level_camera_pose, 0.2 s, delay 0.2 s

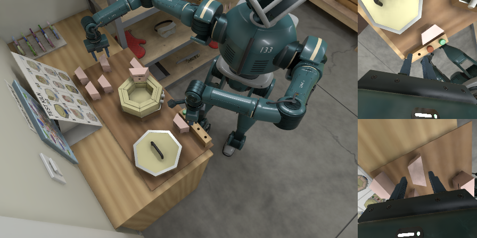R -396 973 873, 0 100 0, 90 0 44, 56. L 69 880 452, 0 100 0, 17 0 99, 27. Base. Camera 1872, 1 89 46, 100 -2 0
R401743468500600500590500544056 L517720363500600500517500599027 B500500500

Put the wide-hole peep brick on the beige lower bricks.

R401748468500600499590500544056
